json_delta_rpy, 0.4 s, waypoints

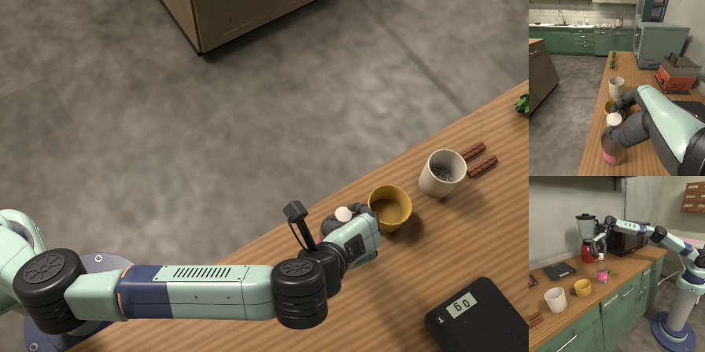R 654 -420 189, 26 54 -80, 95 -27 13, 22, tips 15 27 124, 24 64 125, 6 64 125, -10 43 56, -22 41 51. Camera 371 -620 1019, 22 37 -90, 85 -53 0

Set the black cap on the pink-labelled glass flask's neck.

{"arm": {"position": {"x": 0.5, "y": 1.8, "z": -8.1}, "rotation": {"roll": -0.1, "pitch": 0.5, "yaw": -23.9}, "grip": 0.06, "thumb": {"thumb_x": 3.5, "thumb_y": 37.3, "thumb_z": -17.0}, "index": {"index_x": -3.1, "index_y": -20.0, "index_z": -8.0}, "middle": {"middle_x": -1.1, "middle_y": -17.1, "middle_z": -7.1}, "ring": {"ring_x": -0.5, "ring_y": -0.3, "ring_z": 0.1}, "little": {"little_x": 0.9, "little_y": 0.0, "little_z": -0.8}}}
